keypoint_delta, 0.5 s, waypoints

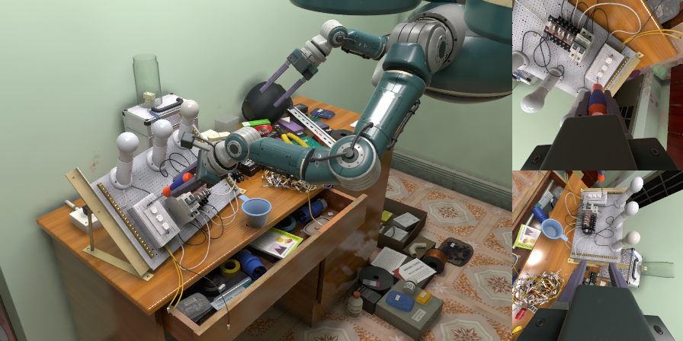R 41 477 1197, -71 69 -15, -69 -63 35, 42. L -176 575 897, -67 65 36, -4 44 -89, 25. Camera 909, 0 51 86, 100 0 0

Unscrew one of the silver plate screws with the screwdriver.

R500500500 L500501497489470533514526475
